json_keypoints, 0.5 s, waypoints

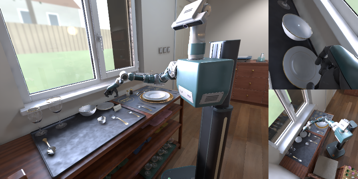R 519 -457 852, 11 -1 -99, 99 -9 12, 27, tips 16 18 107, 16 76 108, 6 43 74, -10 40 66, -22 39 60. Base. Camera 434 586 1245, -11 -95 -31, -99 13 -7
{"arm": {"points": [505.4, -455.8, 970.9, 495.8, -455.0, 849.0, 542.5, -459.1, 854.4], "thumb": [16.0, 17.8, 106.6], "index": [16.2, 76.5, 108.0], "middle": [6.3, 43.4, 73.9], "ring": [-10.1, 40.0, 65.6], "little": [-21.6, 39.0, 59.7]}, "base": [0.0, 0.0, 0.000]}

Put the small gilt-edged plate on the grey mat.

{"arm": {"points": [516.2, -457.0, 885.5, 507.8, -456.5, 763.5, 554.7, -461.0, 769.4], "thumb": [15.9, 17.5, 106.6], "index": [16.8, 76.0, 108.0], "middle": [6.3, 43.7, 73.7], "ring": [-10.1, 40.0, 65.8], "little": [-21.2, 39.0, 59.5]}, "base": [0.1, 0.0, 0.000]}
